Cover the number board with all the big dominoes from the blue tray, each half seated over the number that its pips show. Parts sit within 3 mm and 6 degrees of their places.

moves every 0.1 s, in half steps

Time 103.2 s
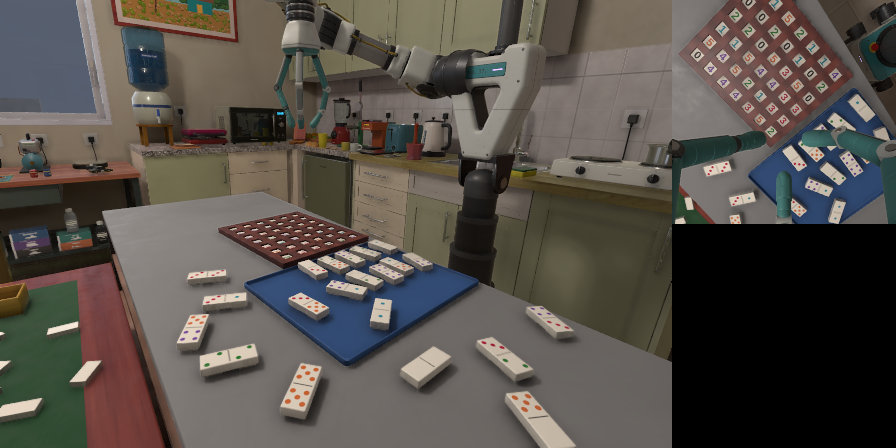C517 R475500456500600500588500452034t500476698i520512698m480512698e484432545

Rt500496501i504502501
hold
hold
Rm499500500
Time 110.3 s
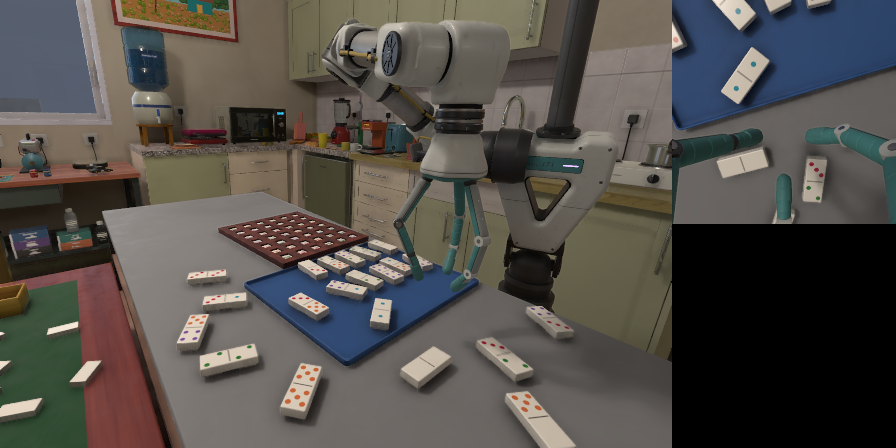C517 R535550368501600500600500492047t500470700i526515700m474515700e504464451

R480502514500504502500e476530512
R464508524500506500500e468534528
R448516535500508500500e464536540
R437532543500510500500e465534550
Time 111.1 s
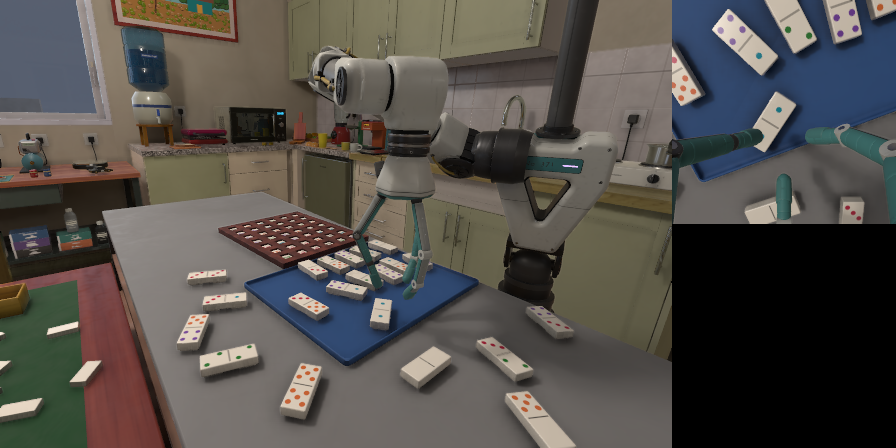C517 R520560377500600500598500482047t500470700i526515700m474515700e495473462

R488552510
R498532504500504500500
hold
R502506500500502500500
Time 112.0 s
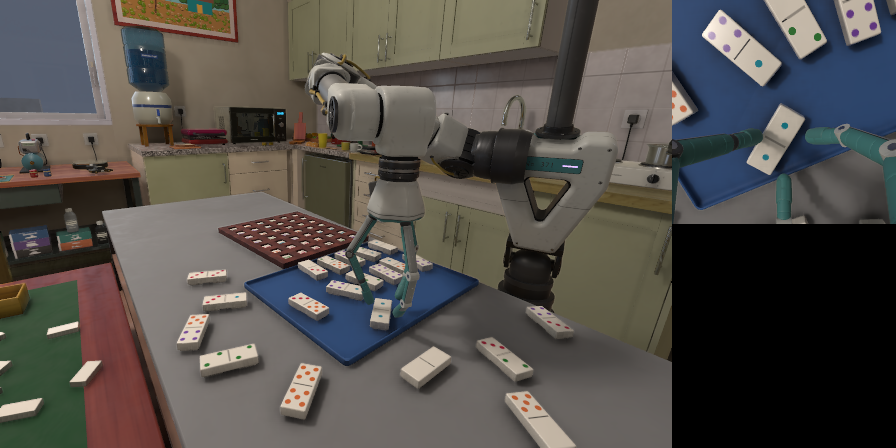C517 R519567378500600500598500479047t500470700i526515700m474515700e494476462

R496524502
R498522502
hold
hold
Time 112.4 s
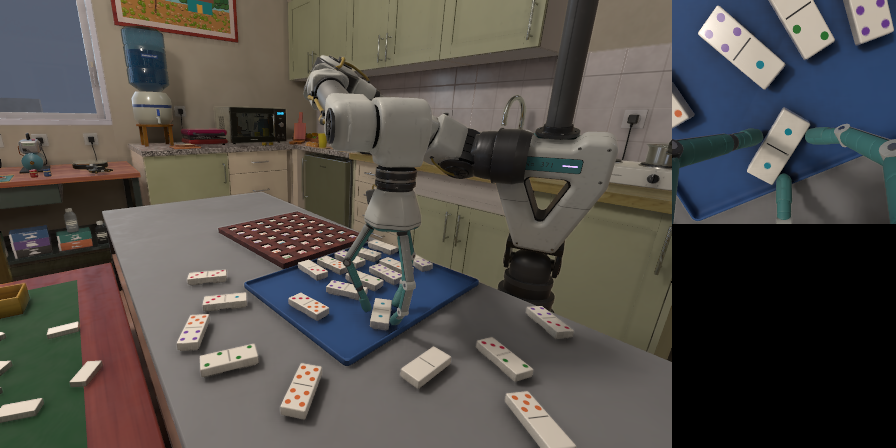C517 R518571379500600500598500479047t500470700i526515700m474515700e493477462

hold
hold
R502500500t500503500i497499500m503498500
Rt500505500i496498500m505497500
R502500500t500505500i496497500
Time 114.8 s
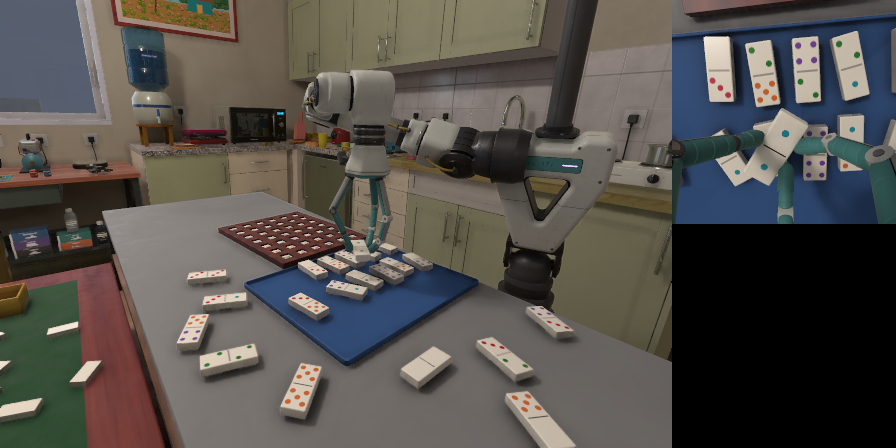C517 R510558419500600499599500515027t500473700i512510698m486510698e490491506

R480498650502464502500i495484496m502490498
R482498644502464500500
R485498618502472500500
R489498586504480500500t500518495i496485496m501489498
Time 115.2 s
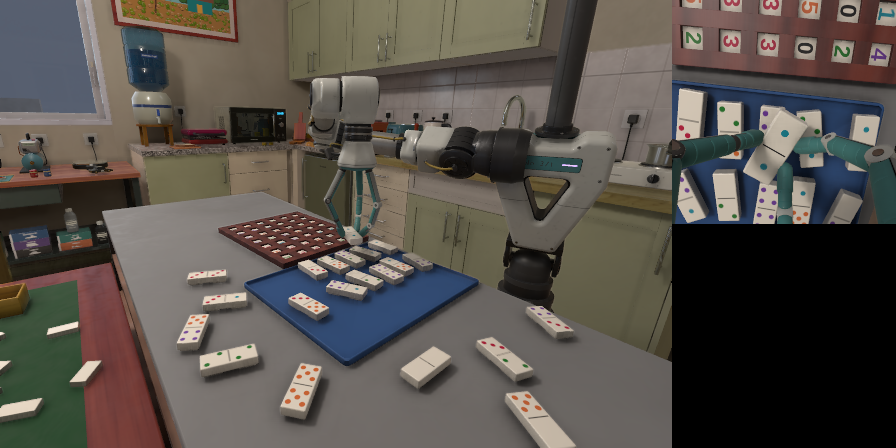C517 R507558441500600498594500533027t500472700i512509698m486509698e494512526

R493498560504486500500
R495498548504488502500
R495498544502488502500
R495496544500488500500e524536536
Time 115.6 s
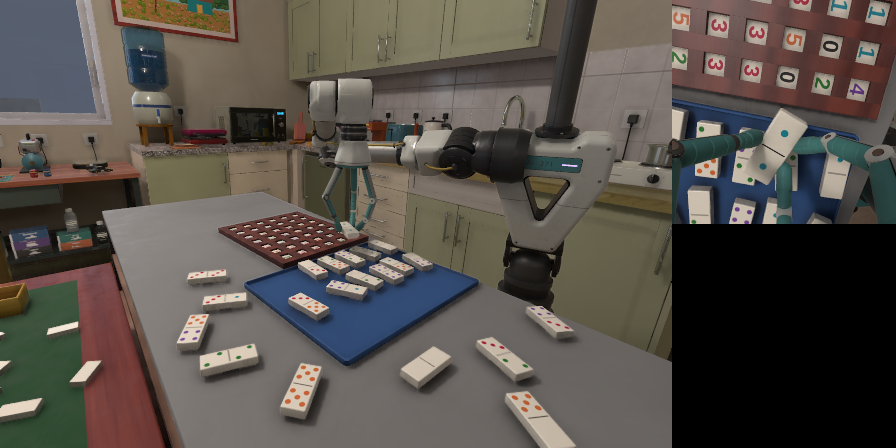C517 R505558450500600500591500540027t500472700i512509698m485509698e497521531

R495496546500488500500e531522546
R495498556500488500500e541512558
R493498566502486500500e549506567
R491498572502484502500
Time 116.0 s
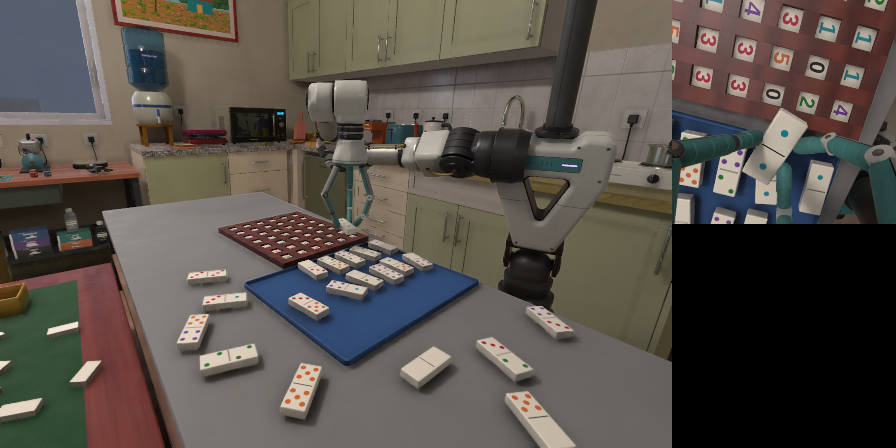C517 R504559458500600499589500547027t500472700i512509698m485509698e502524539

R489496582502480502500
R485500602500476502500
R481506620500472500500e613506605
R482512624500470500500e621508603
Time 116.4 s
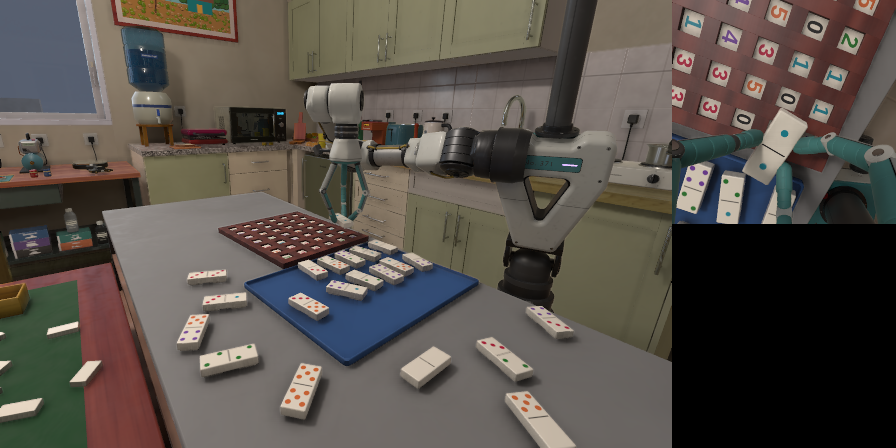C517 R501559473500600499582500557027t500472700i512509698m485509698e514527551

R485520612502472500500e611510585
R489526582502478502500e585520557
R495530552502484502500
R498522528
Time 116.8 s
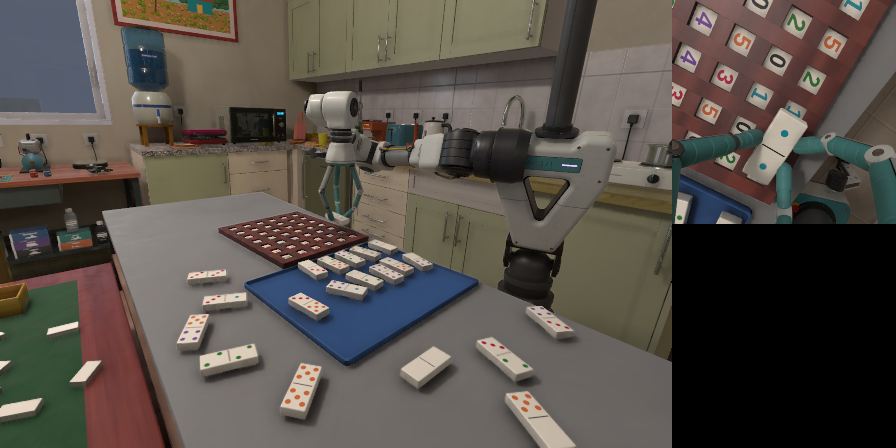C517 R498562487500600500575500566027t500472700i512509698m485509698e529529562

hold
R502502504500498500500
hold
hold
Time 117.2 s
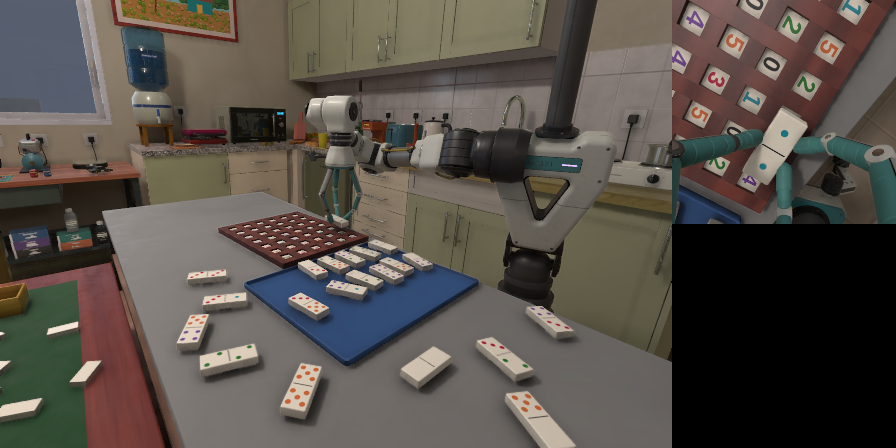C517 R498565489500600500573500569027t500472700i512509698m485509698e531530563

hold
hold
hold
R502496498
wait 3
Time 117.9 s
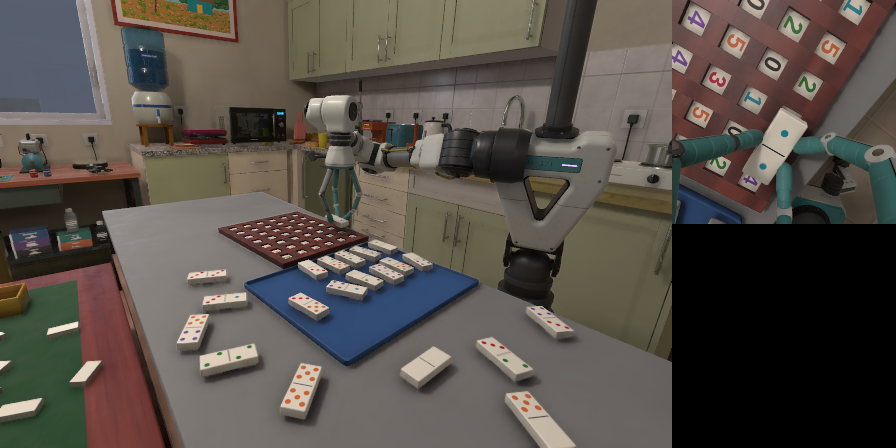C517 R498565489500600500573500569027t500472700i512509698m485509698e530530563

R504506502500496500500
R502516504500494500500t500519495i496486497m500490498
R502524504500494500500
R502524504
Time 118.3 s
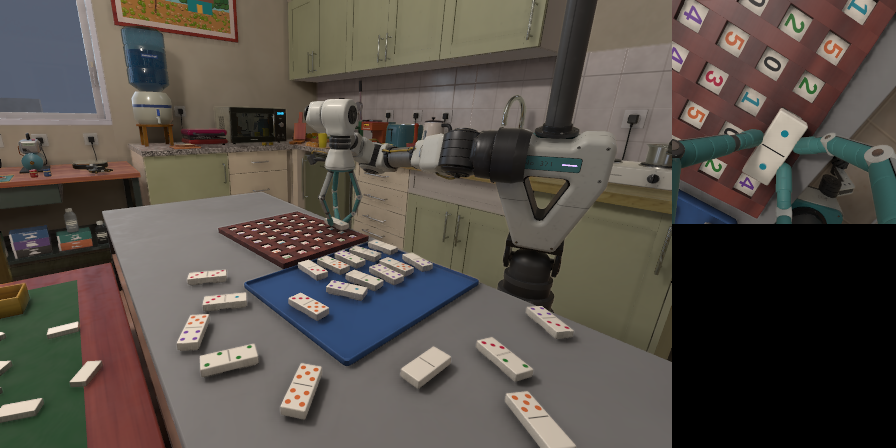C517 R498568490500600500571500571027t500472700i512509698m485509698e531530564

R502520502
R502514500
R504508500
hold
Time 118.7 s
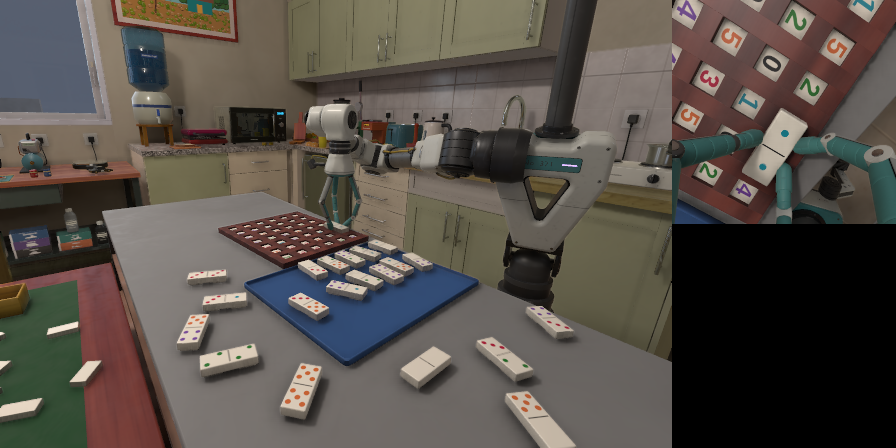C517 R498570490500600500571500571027t500472700i512509699m485509698e533531564

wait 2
Rt500515496i496492497m501494499
R502496500t500505499i499496499m500497500
Rt500499500i501500500m499500500
R502494500t500498500i501500500m498500500
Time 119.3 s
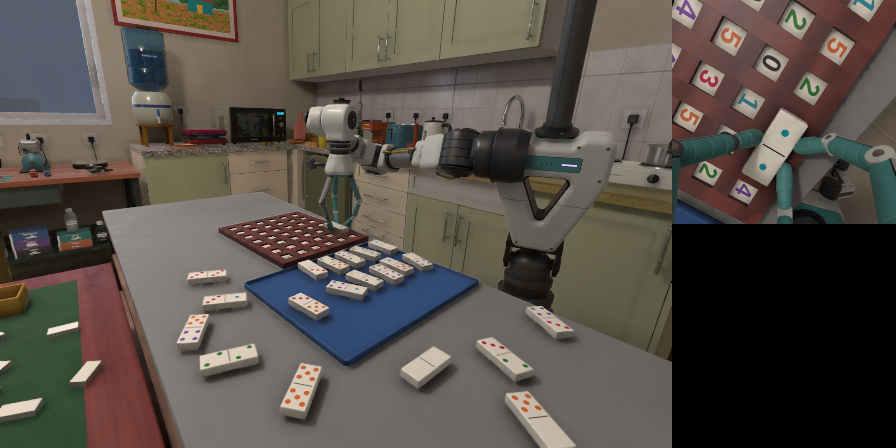C517 R498570490500600500571500571029t500470700i512510699m485509698e533531564

R502490500i502501500m498501500
R504480500t500498500i503501500m497501500
R506466496t500496500i507503500m493503500
R508452488t500496500i511504501m492504501
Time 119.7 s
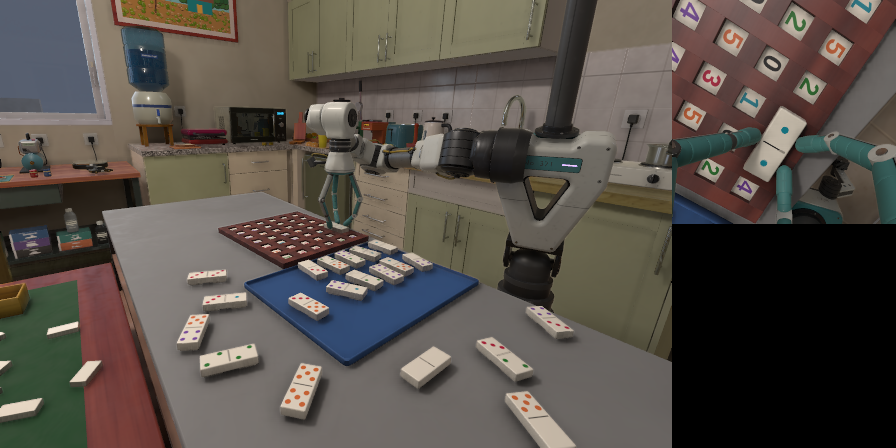C517 R498569490500600500571500571034t500468700i515511699m483510698e532531564

R516446460500502500500t500499500i510504501m493504502e452474475
R527446430500504500500t500502500
R539458400t500504500m498501501
R549470377500506500500e391472419
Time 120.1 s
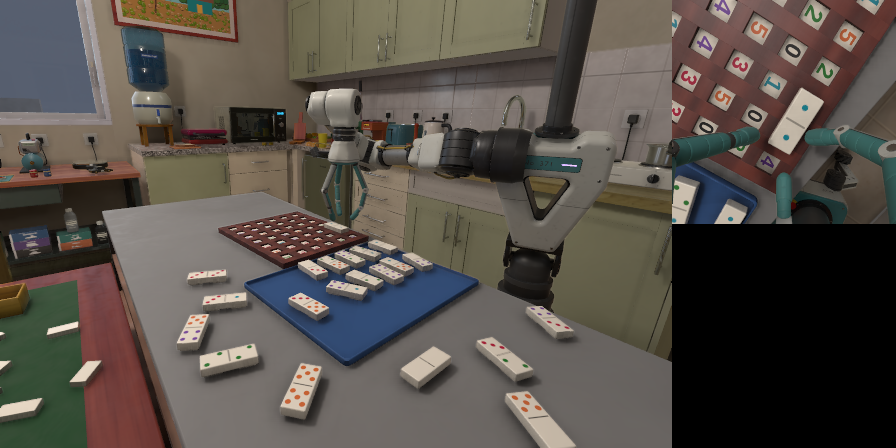C517 R501560481500600500572500570048t500467700i525516700m475515700e522526558

R552482367500506500500t500502500i501500500e385474401
R554488363500506500500e387468389
R554494361500506500500
R556496361498506500500
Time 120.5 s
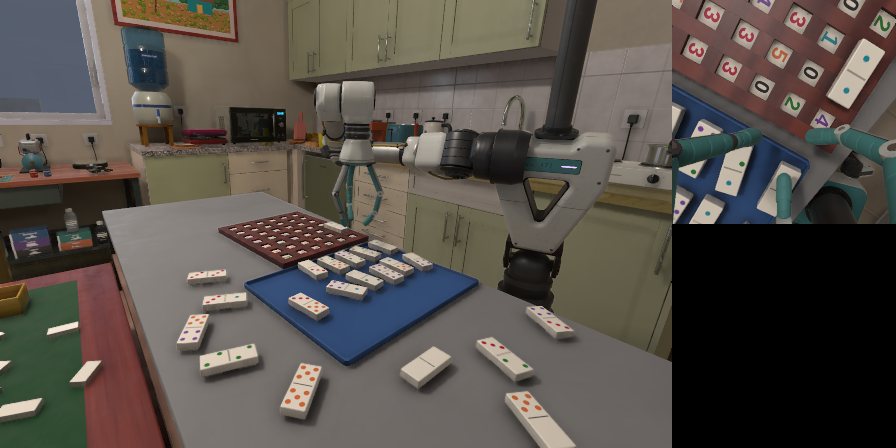C517 R509558460500600500574500568047t500469700i526515700m475515700e504521541

R556498361498506500500e416436371
R556500361498506500500
R554504363498506500500
R554512365500506500500
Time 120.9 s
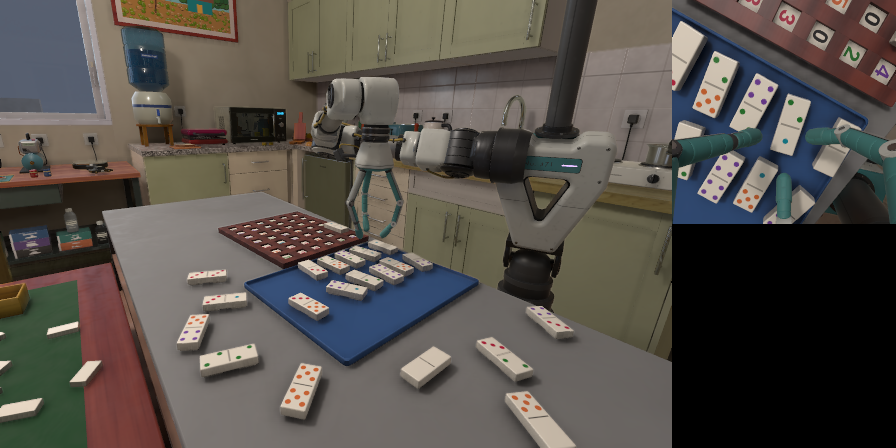C517 R517559438499600500576500565047t500469700i526516700m474515700e490510518

R549522377500506500500
R543532395
R531540428498504500500
R519540456
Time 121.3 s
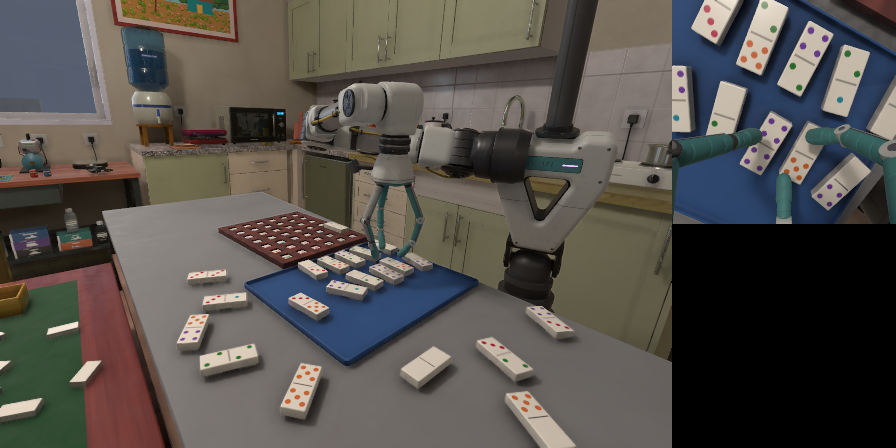C517 R524563421499600501578500563047t500469700i526516700m474515700e485504498

R510530478
hold
hold
hold
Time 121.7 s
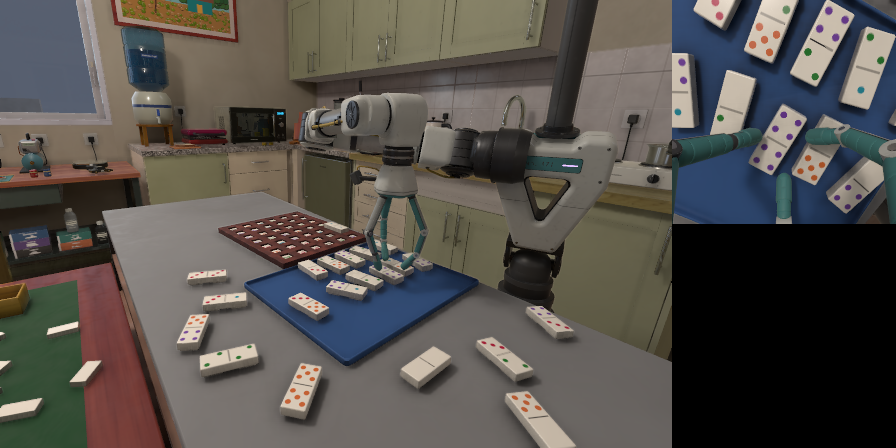C517 R525567418499600500578500563047t500469700i526516700m474515700e485504496

hold
R502508500500502500500
R502518500
R502524500e502498508
R502520500
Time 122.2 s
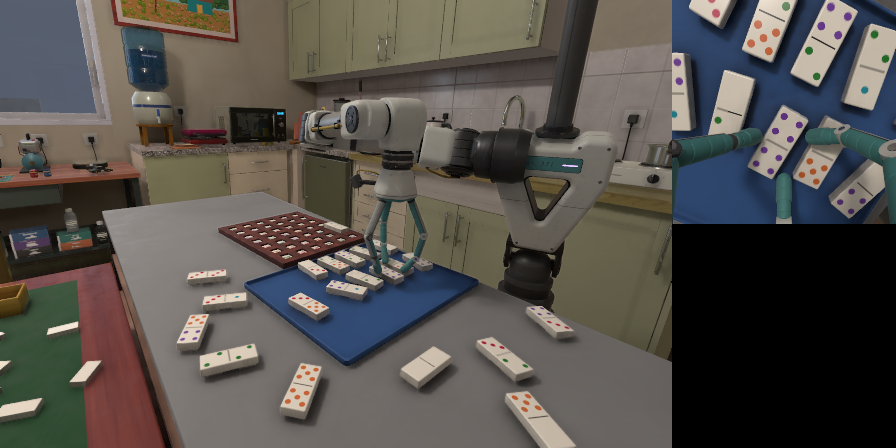C517 R525570418500600500579500562047t500469700i526516700m474515700e485505496

R502512500
hold
hold
hold
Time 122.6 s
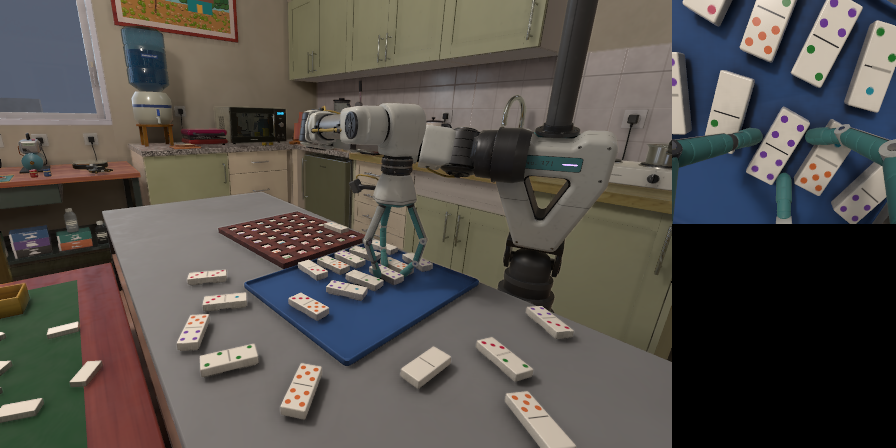C517 R525571418500600500579500562047t500469700i526515700m474515700e485504496

hold
R502500500t500505500i495497500m505497500
Re502494506
Rt500505500m505497500
Rt500500499i495497500m501500500
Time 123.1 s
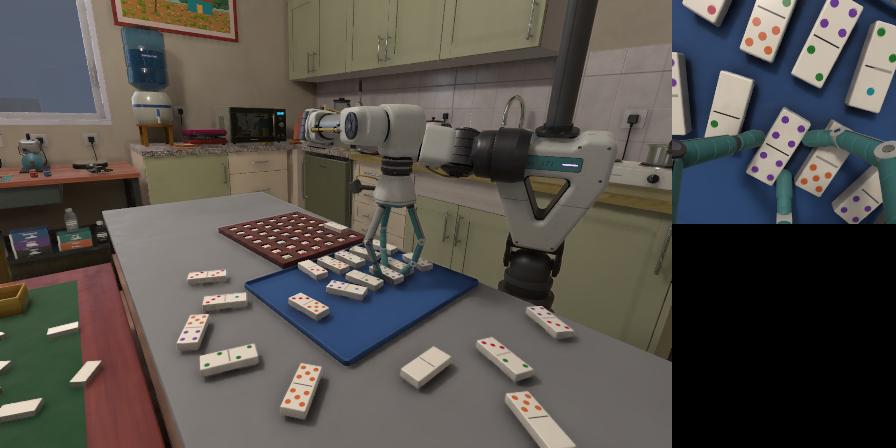C517 R524572418499600500579500562039t500473700i522514700m478513700e485503496

hold
Ri495496500
Rt500502500i498498499m504497499
Rt500509499i492494497m510493497
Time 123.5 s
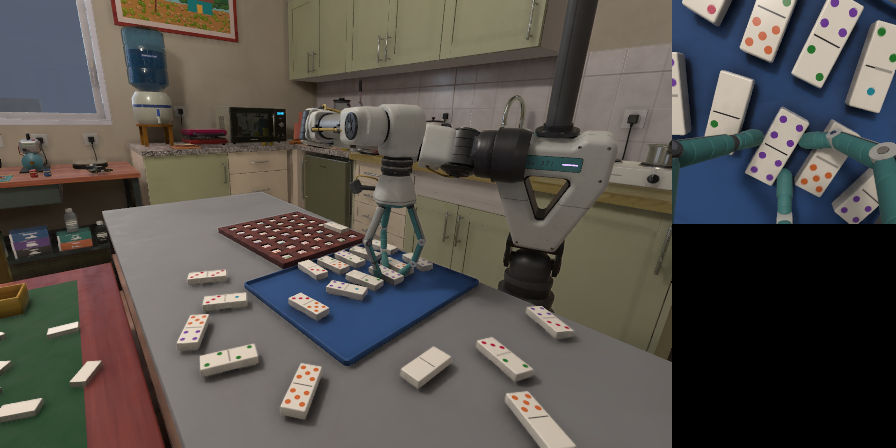C517 R524572418500600500579500562036t500472699i519512700m480512700e485503496

R502494500t500514496i486491494m516490494
R502486500t500516496i485489494m515490494
R504470500t500517495m512489495
R504454500t500515497i488489496m511490496
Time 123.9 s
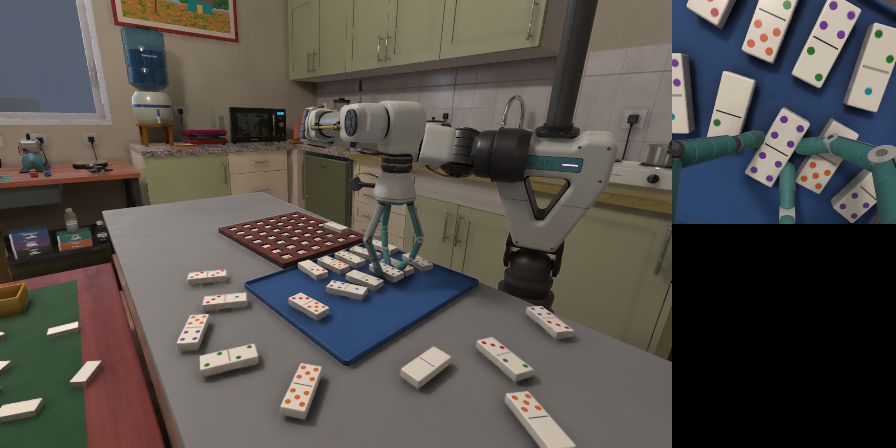C517 R524570418500600500579500562027t500473699i513511698m488511697e485502496

R504440502i488489495
R504434502i489490496
R504446502t500515496i492490496m508490496
Re508476510
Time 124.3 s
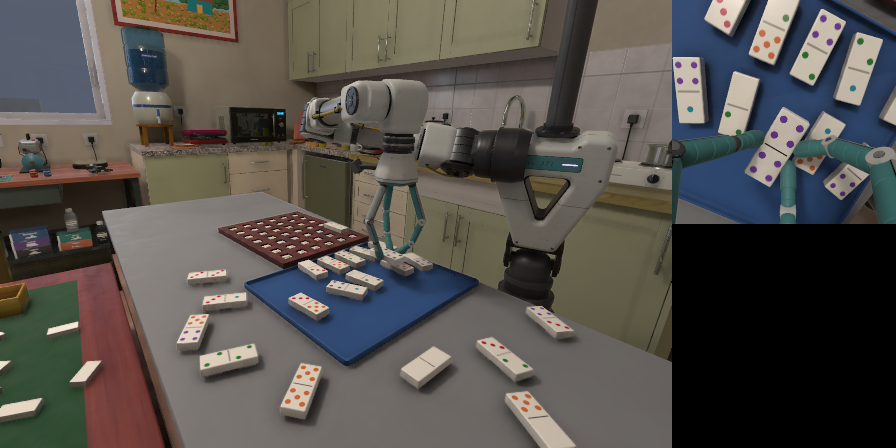C517 R525561418499600500579500562024t500473699i510511697m490511697e486499496

Ri493489497m507490497
hold
R502496500
Ri494488496m506489497
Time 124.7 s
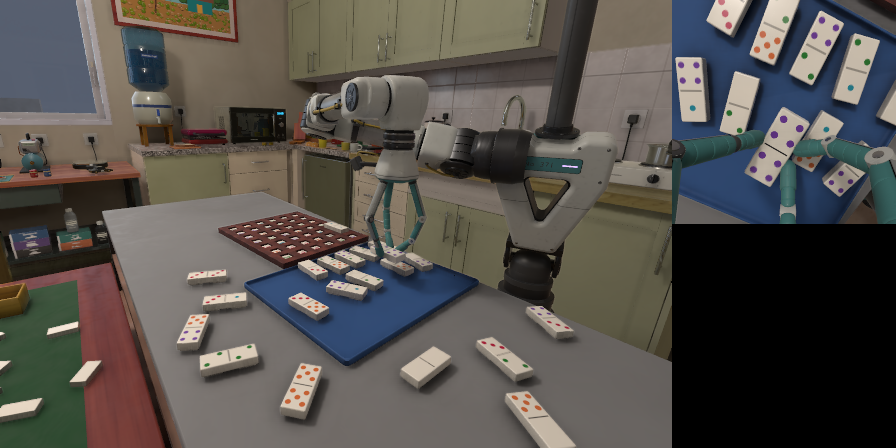C517 R525560418500600500579500562024t500473699i510511698m490511697e486496497

hold
hold
hold
R500496500
R494496502
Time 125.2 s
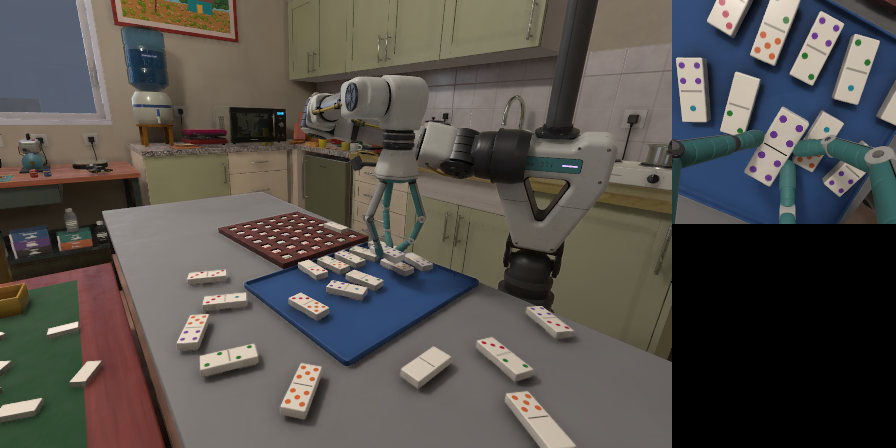C517 R524560418500600500579500562024t500473699i510510698m490510697e486496497

R488494502
R482492504i495487496m506488496e504498522
R478490504500502500500e504496526
R472488504e506492528
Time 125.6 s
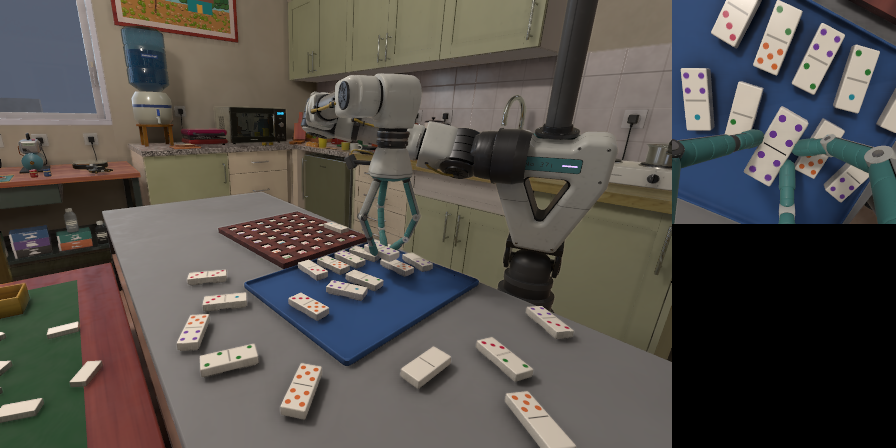C517 R521559418500600500579500561024t500472699i510509697m490509697e487495499

R466488506i491491496m509491496e506498526
R460486508e508494530
R456486511500502500500e508498532
R452482513e510494534
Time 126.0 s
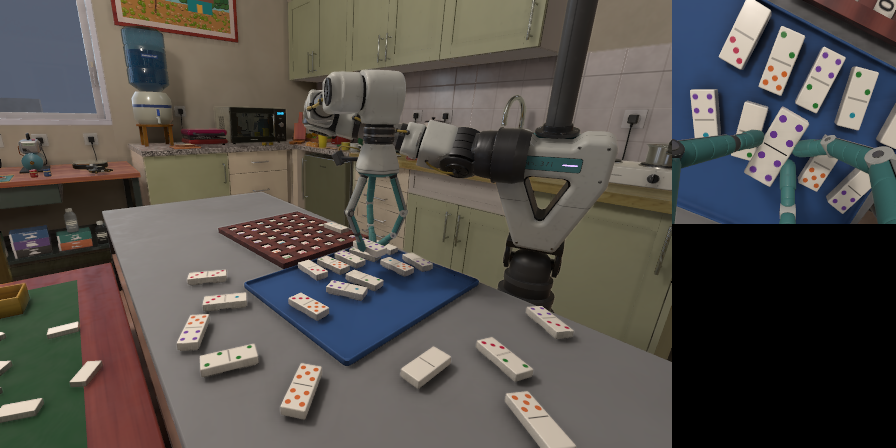C517 R515557419500600500579500561024t500472699i509510697m490510697e488494503

R448482515500504502500e510494538
R444480517500504502500e510496538
R440478521500504502500e512496538
R436478525500504502500e512500538
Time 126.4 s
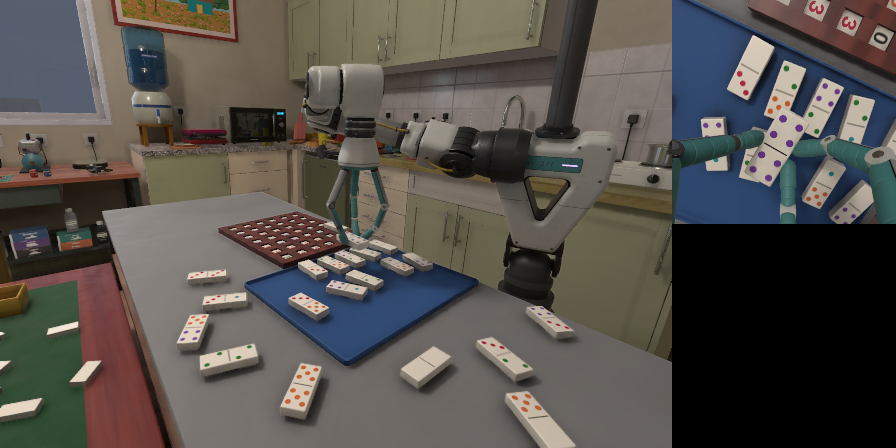C517 R505555422500600500581500559024t500472699i509510697m491510697e490493508

R434478527500504502500e515496542
R432476531500504502500e514498540
R430476535500504500500e514500540
R430476539500506500500e514502538
